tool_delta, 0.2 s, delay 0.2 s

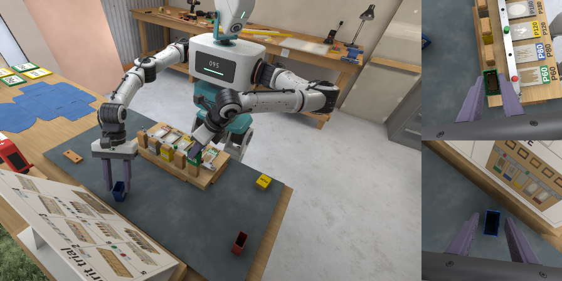R -269 599 417, -1 93 -37, -100 0 2, 50. L -16 505 513, -32 92 21, 53 0 84, 27. Base. Camera 1512, 5 65 76, 100 -8 0

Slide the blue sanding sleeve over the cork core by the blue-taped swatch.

R500500500500500500473 L500500500500500500496 B500500500
